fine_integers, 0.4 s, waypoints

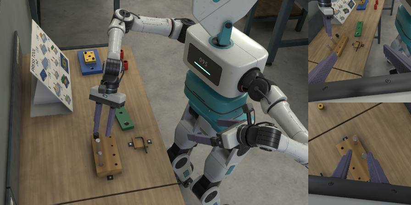R 602 -27 165, 34 25 -91, 54 -84 -3, 41. L 361 277 320, 9 -82 -57, -100 -5 -7, 128. Base. Camera 1033 856 1220, -45 -59 -68, -83 56 6
60224,-2686,16528,-28144,-8135,-6009,4091,36127,27738,32045,16786,-16554,9551,12800,0,0,0

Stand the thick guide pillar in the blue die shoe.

61995,-3684,15402,-29817,-3682,-7141,4391,36137,27760,32041,16788,-16554,9552,12800,-18,-6,3
